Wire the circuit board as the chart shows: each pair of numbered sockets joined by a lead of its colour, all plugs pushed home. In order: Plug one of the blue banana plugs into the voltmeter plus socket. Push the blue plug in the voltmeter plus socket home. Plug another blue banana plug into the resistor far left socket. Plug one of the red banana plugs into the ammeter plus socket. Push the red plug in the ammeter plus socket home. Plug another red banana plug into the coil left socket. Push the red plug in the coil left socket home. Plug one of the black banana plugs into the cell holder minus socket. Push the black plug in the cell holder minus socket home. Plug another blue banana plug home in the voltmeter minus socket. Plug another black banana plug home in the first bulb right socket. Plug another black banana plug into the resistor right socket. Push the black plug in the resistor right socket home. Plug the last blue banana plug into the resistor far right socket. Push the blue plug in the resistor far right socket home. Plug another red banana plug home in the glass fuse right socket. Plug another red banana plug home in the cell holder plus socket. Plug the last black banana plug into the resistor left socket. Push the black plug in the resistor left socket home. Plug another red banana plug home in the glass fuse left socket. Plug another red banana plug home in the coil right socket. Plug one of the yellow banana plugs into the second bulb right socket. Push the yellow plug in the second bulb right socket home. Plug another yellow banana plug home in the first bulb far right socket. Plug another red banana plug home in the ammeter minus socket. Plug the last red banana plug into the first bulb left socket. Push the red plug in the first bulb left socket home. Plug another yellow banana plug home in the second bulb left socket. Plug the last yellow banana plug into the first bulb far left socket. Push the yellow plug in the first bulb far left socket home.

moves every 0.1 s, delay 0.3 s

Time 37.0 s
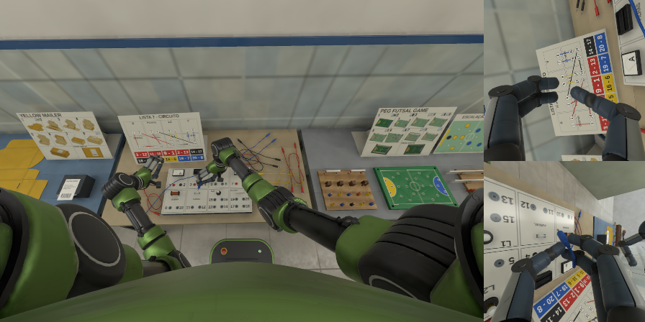C562 R450713333429559461440421490000t500493643i512513647m488501643e528644285 L406690349530536588477593470016t500517629i512484630m488484630e450657240 E500562

L465522489495460474500
L466524486496460474500
L468527482495460474500
L471529479495460474500
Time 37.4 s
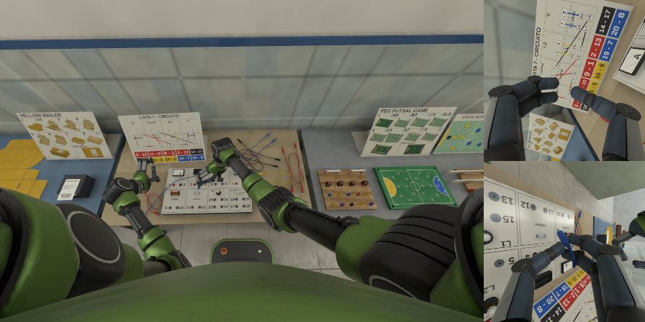C562 R450713333429559461440421490000t500493643i512513647m488501643e528644285 L394695348499536593520592465016t500517629i512484630m488484630e450657240 E500562

L474530476495460473500
L477532473495460473500
L480533470494461473500
L484534468494461473500
